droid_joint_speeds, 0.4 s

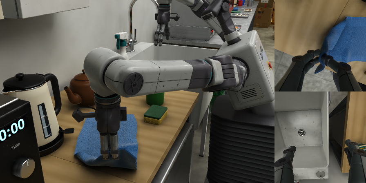R joints 157 15 -82 94 129 -103 -4, 544 42 191, 0 0 -100, 0 100 0, 126, tips 0 -75 146, 12 74 147, -12 74 147. L joints 33 112 -23 29 -60 104 -127, 389 872 86, 3 -8 -100, 44 -90 8, 0, tips 0 10 146, 12 -6 147, -12 -7 147. Torso joints 25. Camera 96 1353 501, 38 -83 -40, -91 -41 0

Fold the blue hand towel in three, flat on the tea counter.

[0.00, 0.00, 0.00, 0.00, 0.00, 0.00, 0.00, 0.00, 0.000, 0.000, 0.000, 0.000, 0.000, 0.000, 0.000, 0.000, 0.000, 0.06, -0.11, -0.13, -0.02, -0.10, -0.19, -0.08, 1.00, 0.000, 0.000, 0.000, 0.000, 0.000, 0.000, 0.000, 0.000, 0.000, 0.000]
